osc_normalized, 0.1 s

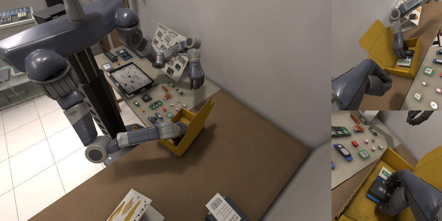R 474 18 37, 0 0 -100, 15 99 0, 53, tips 15 12 125, 21 81 126, 4 81 125, -13 81 122, -28 84 110. L 437 257 185, 8 -11 -99, -59 80 -14, 0, tips 14 -40 124, 22 -49 125, 4 -50 125, -12 -51 122, -28 -53 109. Base. Camera 648 -389 805, -32 53 -78, 87 50 -2

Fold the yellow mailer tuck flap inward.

[-0.010, 0.002, 0.139, 0.000, 0.000, 0.000, -0.12, 0.000, 0.000, 0.000, 0.000, 0.000, 0.000, 0.000, 0.000, 0.000, 0.000, 0.000, 0.000, 0.000, 0.000, 0.000, 0.000, 0.000, 0.000, 0.000, 0.000, 0.000, 1.00, 0.000, 0.000, 0.000, 0.000, 0.000, 0.000, 0.000, 0.000, 0.000, 0.000, 0.000, 0.000, 0.000, 0.000, 0.000, 0.000, 0.000, 0.000]
